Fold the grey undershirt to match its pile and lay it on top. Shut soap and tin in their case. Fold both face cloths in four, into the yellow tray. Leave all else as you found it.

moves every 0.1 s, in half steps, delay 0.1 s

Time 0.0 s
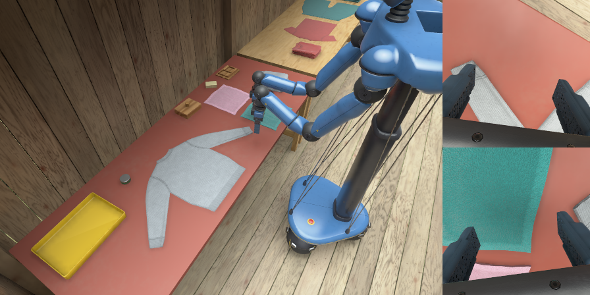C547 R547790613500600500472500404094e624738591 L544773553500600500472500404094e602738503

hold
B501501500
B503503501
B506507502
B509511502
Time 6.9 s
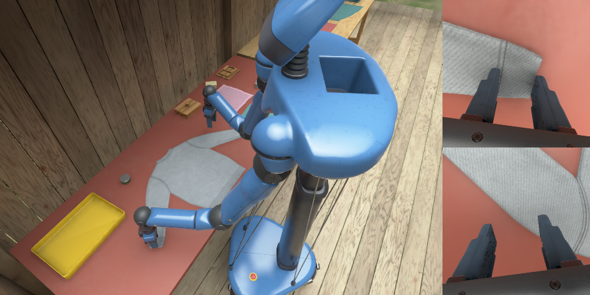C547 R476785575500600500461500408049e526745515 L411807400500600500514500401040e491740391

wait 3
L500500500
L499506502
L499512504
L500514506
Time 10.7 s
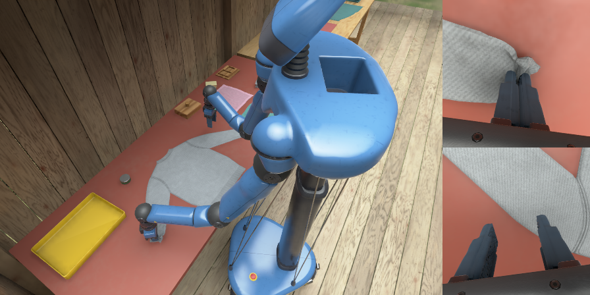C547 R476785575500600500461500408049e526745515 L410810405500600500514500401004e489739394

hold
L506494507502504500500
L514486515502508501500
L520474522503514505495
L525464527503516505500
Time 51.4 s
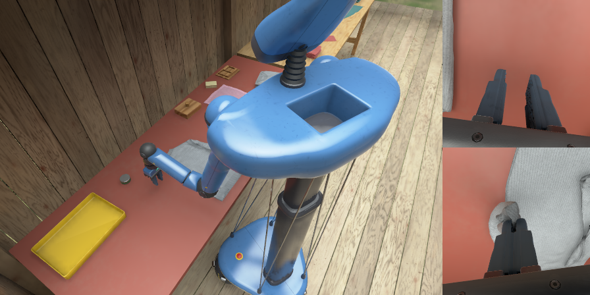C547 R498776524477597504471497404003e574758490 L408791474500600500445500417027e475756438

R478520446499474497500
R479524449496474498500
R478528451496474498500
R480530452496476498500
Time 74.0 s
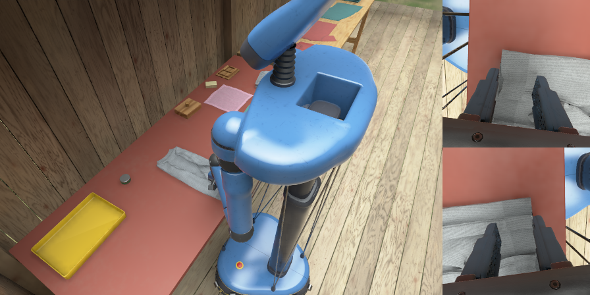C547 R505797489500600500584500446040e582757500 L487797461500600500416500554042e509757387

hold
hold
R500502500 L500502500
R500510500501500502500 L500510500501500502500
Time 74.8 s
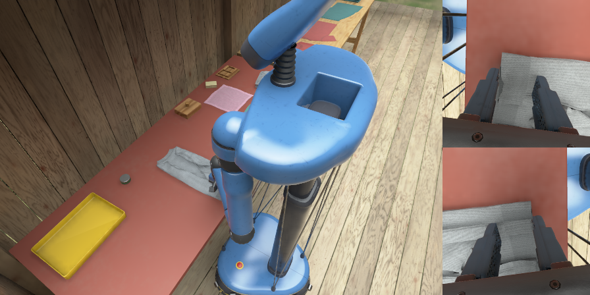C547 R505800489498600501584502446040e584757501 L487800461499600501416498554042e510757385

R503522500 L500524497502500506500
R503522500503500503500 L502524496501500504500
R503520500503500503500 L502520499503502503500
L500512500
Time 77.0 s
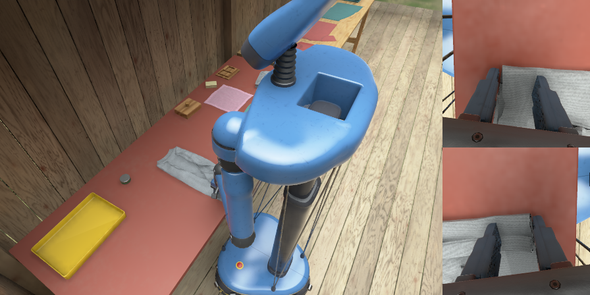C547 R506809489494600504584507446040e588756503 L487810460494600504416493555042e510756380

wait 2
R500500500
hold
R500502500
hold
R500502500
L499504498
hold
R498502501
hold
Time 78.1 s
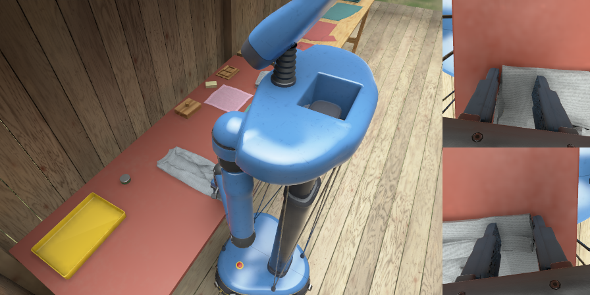C547 R506810489494600504584507446040e588756503 L487810460494600504416493555042e510756380

hold
R500502500
R500502500502500499496 L500504500500500500494
R498502501 L498504501
R497502503500500500490 L496504501500500500490
R495502504 L494504502
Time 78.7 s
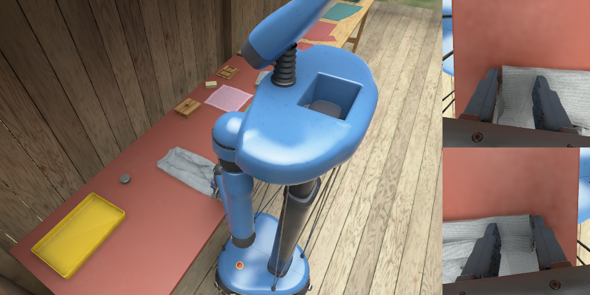C547 R506810489494600504584507446040e588756503 L487810460494600504416493554042e510756380

R494502505500500500490 L494502502498500501490
R494502502500500500495 L497502503497500500493
R494502502500500500490 L497504503499500498490
L496504501
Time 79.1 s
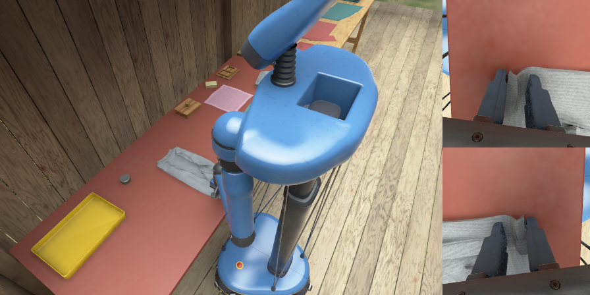C547 R505810490494600504584507446025e587756502 L486810461494600504416493554025e510756381

R497504503499500498495 L497504500499500498496
R495504504 L497504503
R495502504500500500494 L496504501500500500494
R495504504 L494504502
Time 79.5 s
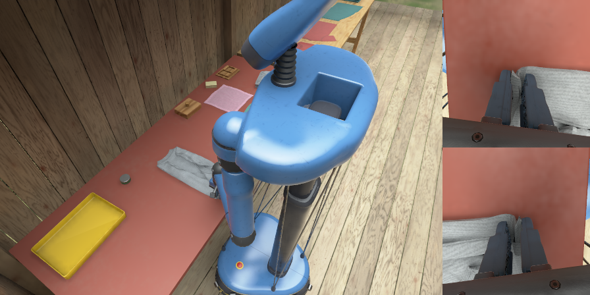C547 R504810490494600503584507446016e586756501 L486810461494600504416493554016e510756382

R497504503502500499495 L496504501497500500496
R497504503 L496504501
R495504504 L494504502
R494504505 L494504502
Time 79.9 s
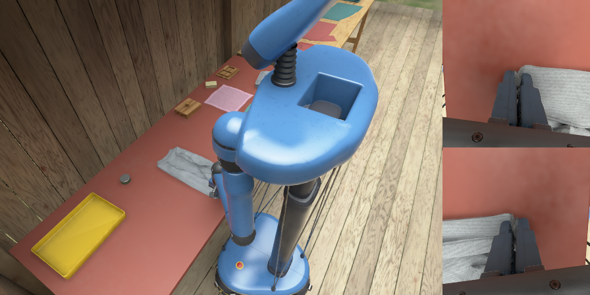C547 R504810491494600504584507446008e586757501 L485810462494600504416493554008e510756383

R495504504 L494504502
R497504503 L496504501500500500500
hold
hold
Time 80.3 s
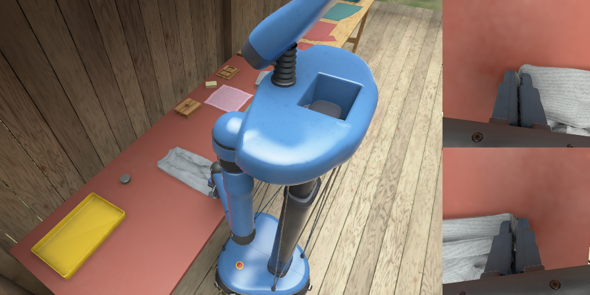C547 R503809491494600504584507446008e585757501 L484810462494600504416493554007e510756384

hold
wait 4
R494496505 L493496504
R488486510501500502500 L488486507500500503500
R480476514503500503500 L482476513501500504500
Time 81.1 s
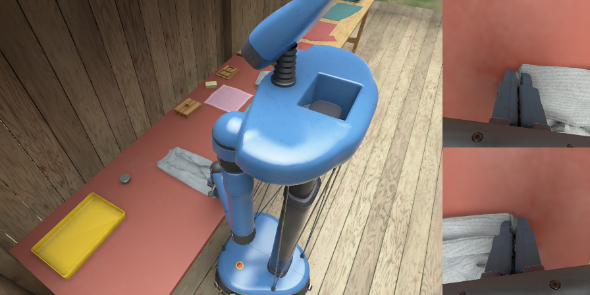C547 R502809492494600504584507446007e584757501 L483809463494600504416493554007e510757384

R477468516503500503500 L477468516501500504500
R476462518502500506500 L474462519502500506500
R473460517504500507500 L473460517504500507500
R471460519505502506500 L471460519505500509500
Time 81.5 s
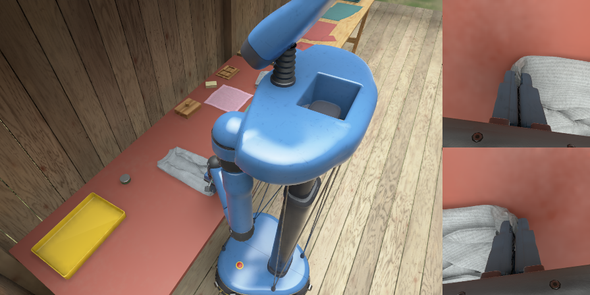C547 R497801495490599506583512446007e581758499 L478802466490599506417489554007e509758388

R470462520506500508500 L470462520505500509500
R468462521508500509500 L468462521506500508500
R470462520506500511500 L470462520506500508500
R468462521506500511500 L470462520506500511500
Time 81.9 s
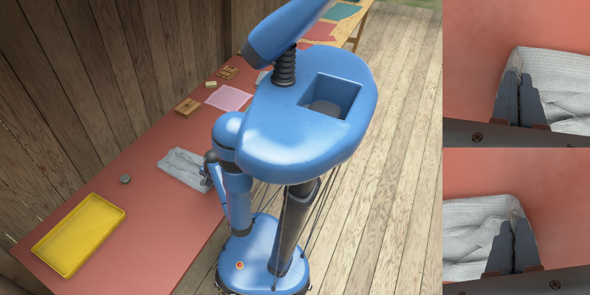C547 R490793500484598511582519446007e576759498 L471793471484598510418481553006e508759393

R468464521508500509500 L468462521507500512500
R468466521509500511500 L468464521507500512500
R467466522507500512500 L467466522506500511500
R465466524506500511500 L464468522506500511500
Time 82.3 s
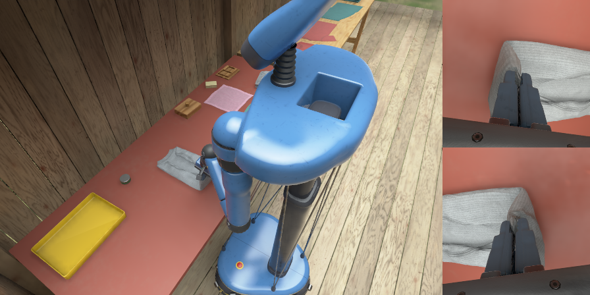C547 R483785505476596516580529448007e571759498 L464785475476596515420471552006e507759398

R465468524508500509500 L465468524506500511500
R465470524506500508500 L465470524505500509500
R464472525505500509500 L461472525505500509500
R461476528504500507500 L459476526505500506500
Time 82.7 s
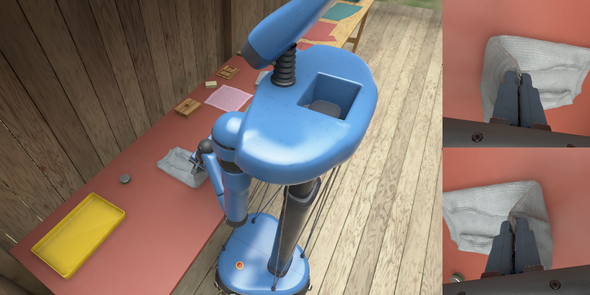C547 R475778510470593520578536449007e565760497 L456778481469593519422464551006e505760404

R461482528504500505500 L461480528504500505500
R458484527504500505500 L458484527502500506500
R456486529504500505500 L456486529502500506500
R456494529 L456492529
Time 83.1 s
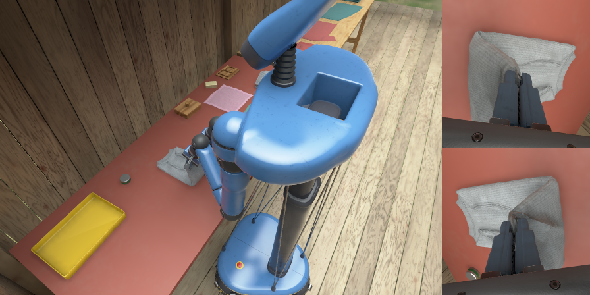C547 R466774516466591522577541450007e556760498 L447774487465591521424459550006e501760412

R456500529 L458500527
R457504530499500498500 L458504527500500497500
R457508530 L456508529
R458512527497500497500 L456512529497500497500
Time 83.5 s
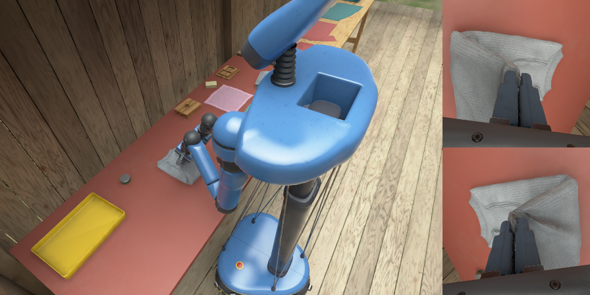C547 R456774523466592522577540450007e547759499 L437774493466591522423460550006e495759420

R459514526496500495500 L461514528496500495500
R462518526496500495500 L461518525496500495500
R462524526495500494500 L462524523496500493500
R464528525495500491500 L464528525495500491500
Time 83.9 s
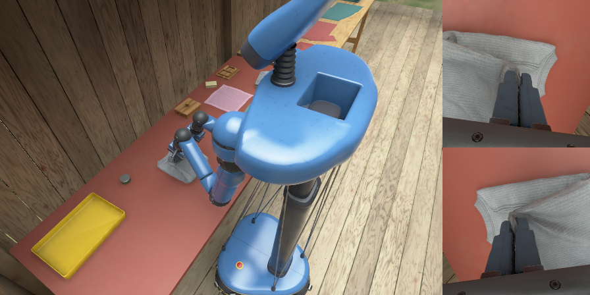C547 R447778529470593519578536449007e538756502 L428778499470593519422464551006e489756427

R464528522495500491500 L464530525494500492500
R465530524495500491500 L464530522494500492500
R467532522494500492500 L465530521495500491500
R468534521494500492500 L468532521494500489500
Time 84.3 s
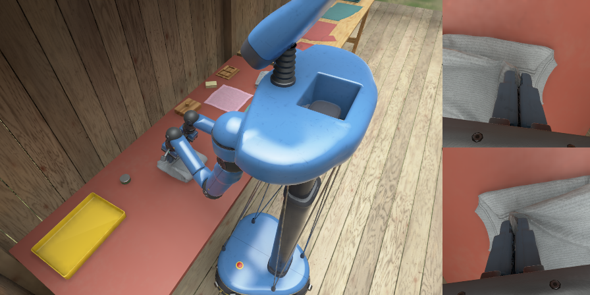C547 R439785534477596515581528448007e528753506 L420785504476596515420472552006e482753435

R469534523494500489500 L468534521494500489500
R467534522494500489500 L468534521494500489500
R468534521494500489500 L468536521494500489500
R468536521494500489500 L468536521494500489500
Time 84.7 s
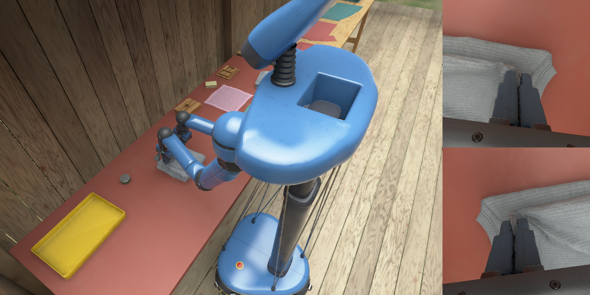C547 R432793539485598510583518447007e518748510 L413793509484598510418482554006e474748442

R470536520492500491500 L468534518492500491500
R471532519492500491500 L471532519494500492500
R476530518495500491500 L476530518495500491500
R480524514496500493500 L480524514496500493500
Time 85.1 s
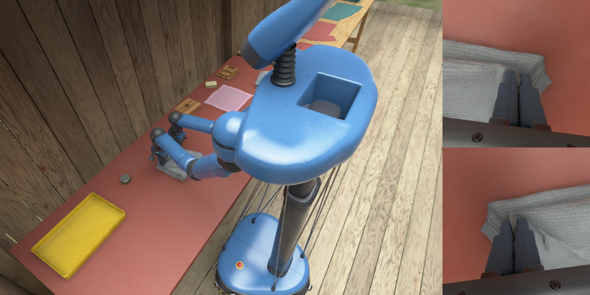C547 R425801543493600505584509446007e507739515 L406801513492600504417491554007e465739450

R486518509496500495500 L486518509496500495500
R494508505 L494510502
hold
R502500499
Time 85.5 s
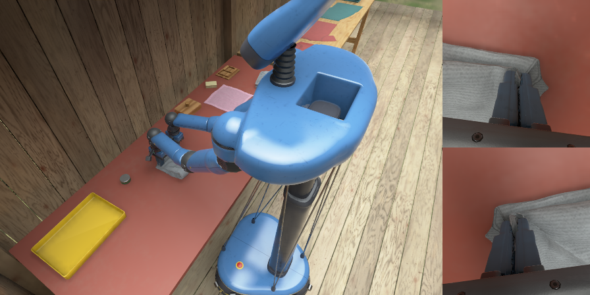C547 R423804545496600503584505446007e500732518 L403804515495600502416495555007e459732455

L500498500
hold
hold
hold
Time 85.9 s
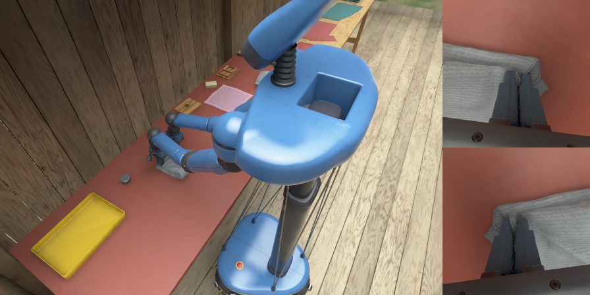C547 R423804545495600503584505446007e500733518 L403804515495600502416495555007e459732455

hold
hold
hold
hold
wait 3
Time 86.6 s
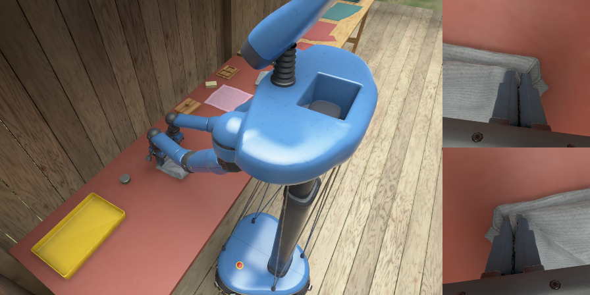C547 R423804545496600503584505446007e500733518 L403804515495600502416495555007e459732455

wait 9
R498504501 L497504503502498499500
R494508502500500500514 L494508505502498499514
R491506505501500502500 L491506505503500500500
R489496506504500505525 L489496506504500505526
R486478509508500509500 L486478509505500509500
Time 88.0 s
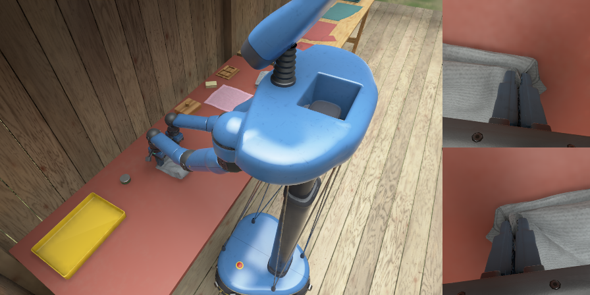C547 R422805545495600503584506446007e499731519 L402805516495600504416494554007e458731456

R486458509507500512517 L486458509507500512522
R501442502506500511500 L499442498506500511500
R518438493506500508504 L514438489505500509504
R530452486506500508500 L526450481506500508500
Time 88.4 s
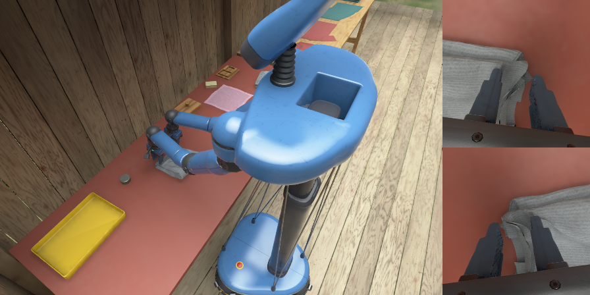C547 R420797547488599508583515446035e503735517 L400797517488599508417486553035e461735453

R537468479505500509503 L536468475506500508504
R548480473505500509500 L546480467505500509500
R558484470506500508504 L555484462505500509503
R566488464506500508500 L562488459505500509500
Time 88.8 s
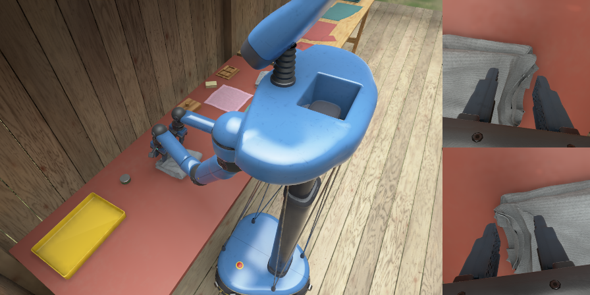C547 R428789543481597512582523447042e514745512 L407789512481597512418478553043e470745445

R569490461505500509503 L564492458505500509503
R564496465505500509500 L562496459505500506500
R560502466505500506503 L558500460505500506503
R556510467505500506500 L553508464505500509500
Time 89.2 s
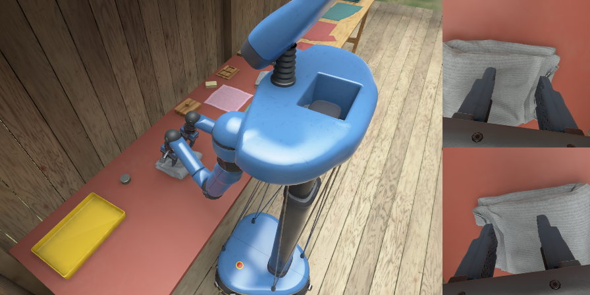C547 R442787535474595517580531448049e531754506 L421787502475595517420470551049e483754433

R554516468506500508500 L553516467505500509503
R551520471505500509500 L550522466504500507500
R547522472504500507504 L545524470505500506500
R536522478 L535522476504500505500
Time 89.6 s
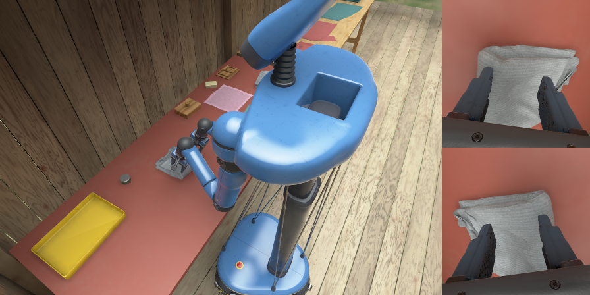C547 R454790528469593521578538450052e548759500 L433790495469593520422463550055e494758420

R527518485503500503500 L526516484503500503500
R513510494 L512510493
R503504497
hold
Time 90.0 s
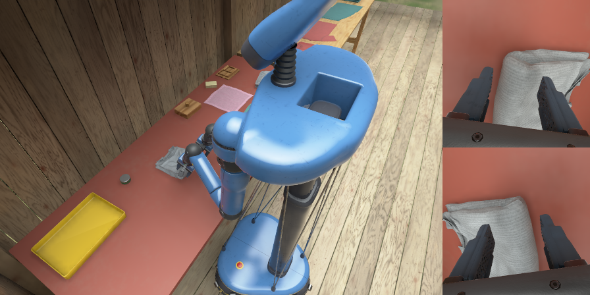C547 R461794524466591522577541450056e557760498 L439793491466591522423460549055e500760412

hold
L500498500505488496500
R500500500499500498500 L499498498508474491500
R498500501 L499498498513462484500
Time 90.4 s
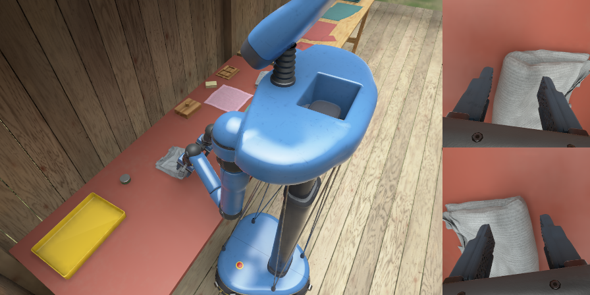C547 R460794524466591522577541450056e557760498 L438793491467592522421460546055e500760413

R497500503497500500500 L498498501517450480500
R497502503496500498500 L497498500519442479500
R497502503496500498500 L497498500519438479500
R497502503 L498496501518436478500
